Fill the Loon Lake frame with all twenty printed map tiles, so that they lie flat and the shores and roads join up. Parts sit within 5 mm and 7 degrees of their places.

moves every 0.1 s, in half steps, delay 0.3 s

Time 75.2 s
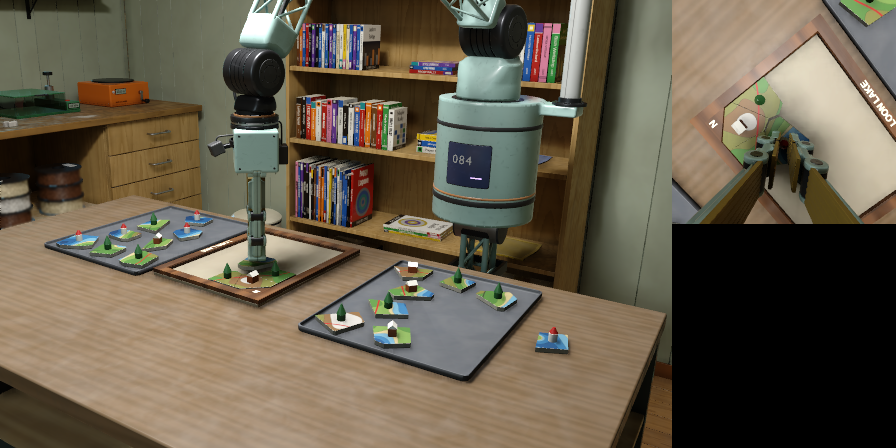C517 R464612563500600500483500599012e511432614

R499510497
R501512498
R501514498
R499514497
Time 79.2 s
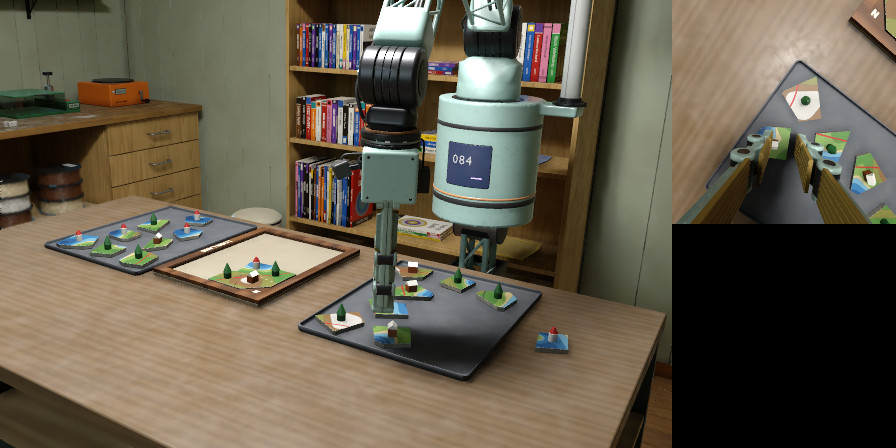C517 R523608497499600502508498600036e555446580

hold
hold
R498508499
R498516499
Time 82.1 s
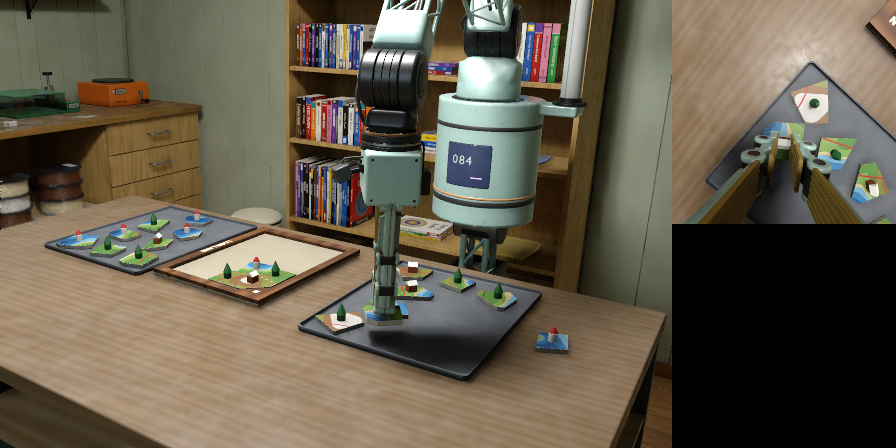C517 R520607498500600499494501600017e554446580

R413500566502430501500
R413502566503430502500
R411500565502430504500
R411498565502430501500
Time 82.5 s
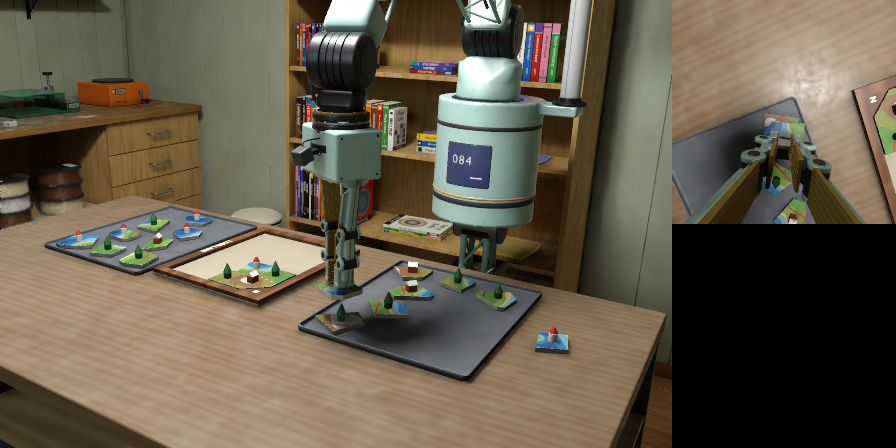C517 R502604511501600499447502585017e542439589

R411500565502430501500
R410500567502430501500
R411500565501432503500
R411500565501432503500
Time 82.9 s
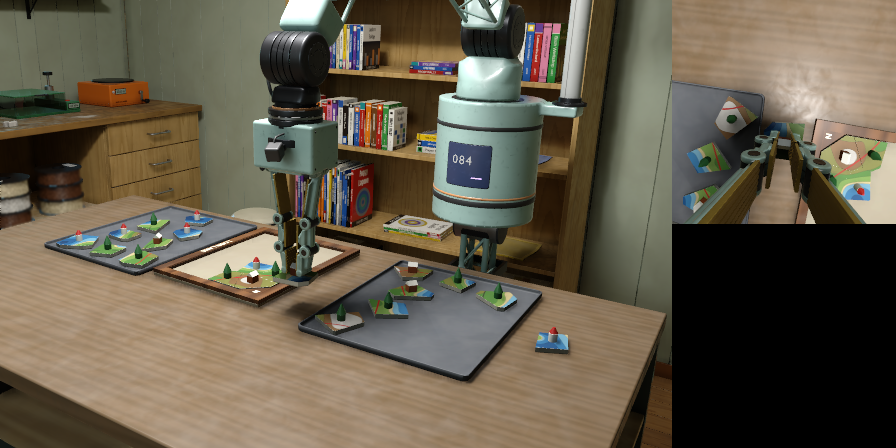C517 R483604525501600500412501547017e530438596

R411498565501430503500
R411500565502430501500
R413500566502430501500
R413506566502430501500
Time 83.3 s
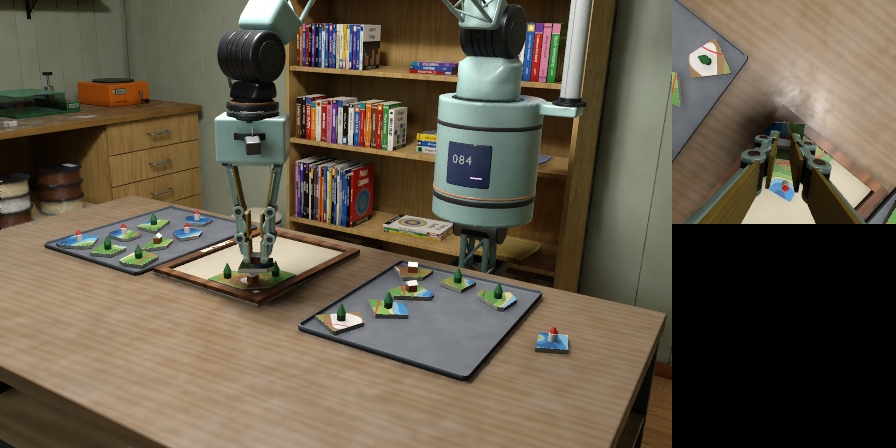C517 R464604539501600499400501498017e518437605

R413512566501430503500
R413524562501434503500
R422534556501440503500
R440536544501452503500
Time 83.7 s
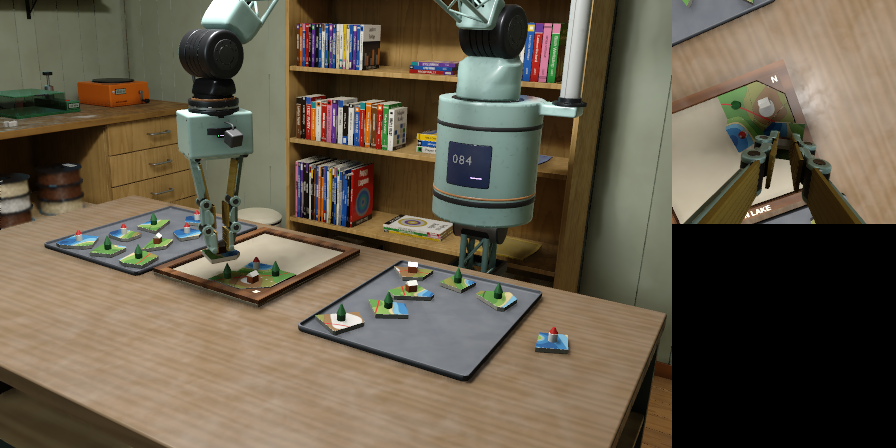C517 R446604553501600500414501448017e507439614

R465528527501472503500
R485518511501488503500
hold
hold
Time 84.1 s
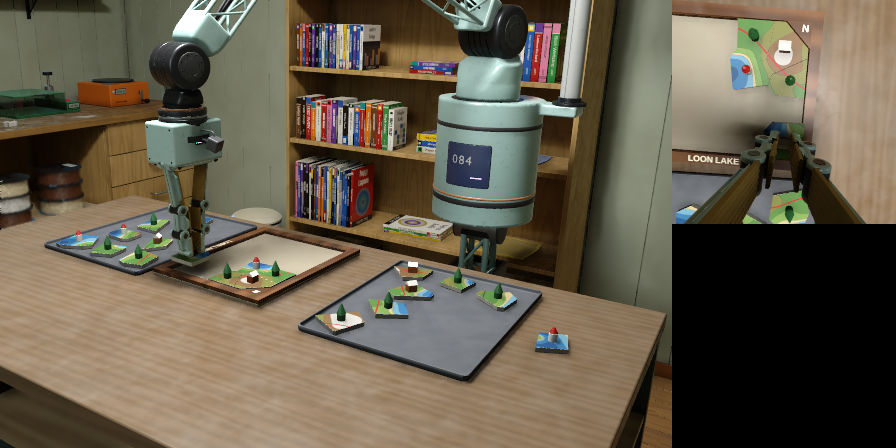C517 R431611564502600500441501419017e496445621

hold
R502500501
R500502500
R500504500
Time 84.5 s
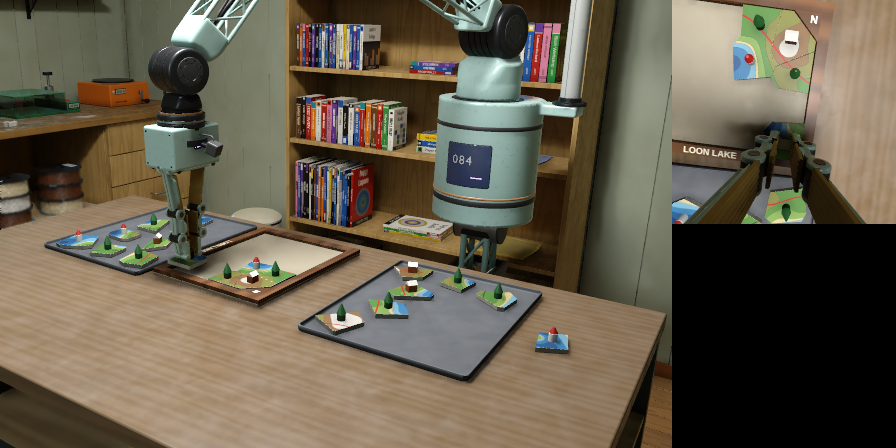C517 R430612565500600500443500418017e495447621

R501508498
R501512498
R500514500499500502500
R500514500
